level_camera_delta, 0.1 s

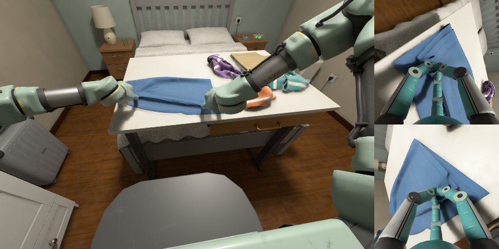R 100 396 495, -10 65 75, 9 76 -64, 0, tips 0 -5 148, 5 3 145, -12 4 148. L -272 399 551, -11 61 78, -9 -79 61, 0, tips 0 6 147, 6 -1 147, -11 -4 147. Base. Head -8 48. Camera 1259, 0 75 67, 100 0 0

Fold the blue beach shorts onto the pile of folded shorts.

R502501499500500500540t500530478i471482472m537481468 L500501498500500500541t500470478i466517467m537518468 B500500500 E500500
